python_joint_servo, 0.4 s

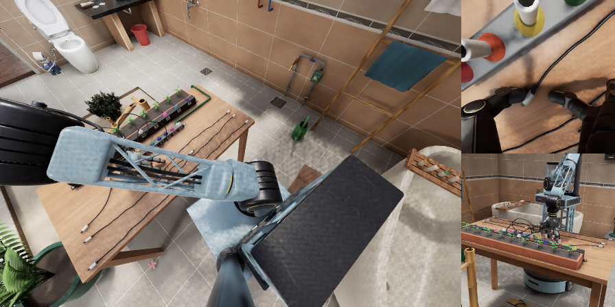R joints -59 50 -32 106 -141 -40 -63, 573 355 6, -6 -3 -100, -40 -91 6, 38, tips 0 -34 159, 30 124 157, 0 28 160, -30 125 157. Torso joints 496. Base. Camera -8 163 830, 39 -30 -87, -61 -79 0
arm.servo_j([-1.025, 0.865, -0.559, 1.854, -2.454, -0.706, -1.105])
arm.gripper.move(0.038)
arm.move_thumb(0.000, -0.034, 0.159)
arm.move_index(0.030, 0.124, 0.157)
arm.move_middle(0.000, 0.028, 0.160)
arm.move_ring(-0.030, 0.125, 0.157)
torso.move(0.496)
base.move(0.000, 0.000, 0.000)

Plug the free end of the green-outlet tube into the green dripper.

arm.servo_j([-0.972, 0.891, -0.535, 1.801, -2.403, -0.824, -1.034])
arm.gripper.move(0.025)
arm.move_thumb(0.000, -0.027, 0.158)
arm.move_middle(0.000, 0.020, 0.160)
